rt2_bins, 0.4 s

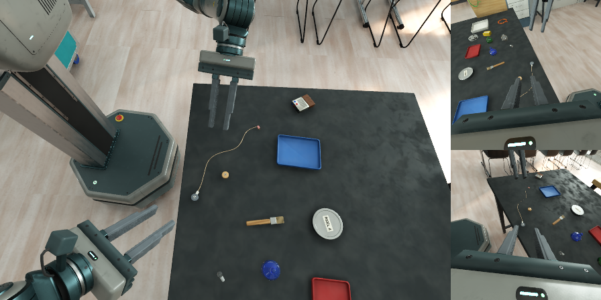R 484 -407 953, 42 61 -67, 86 -51 6, 42. L 574 -156 954, -4 -76 -65, -100 7 -2, 26. Camera 620 -457 1466, -3 41 -91, 99 13 2

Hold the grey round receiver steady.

0 149 158 85 134 136 165 172 116 75 88 147 129 97 202
